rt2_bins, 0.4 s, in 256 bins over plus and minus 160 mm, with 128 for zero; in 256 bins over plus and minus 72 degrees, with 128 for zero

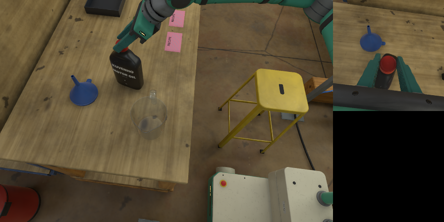R 656 -385 1089, 66 -2 -75, -3 -100 0, 39. Camera 456 82 1577, 3 -44 -90, -99 -12 3

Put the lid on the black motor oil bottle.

0 128 126 124 128 129 95 200
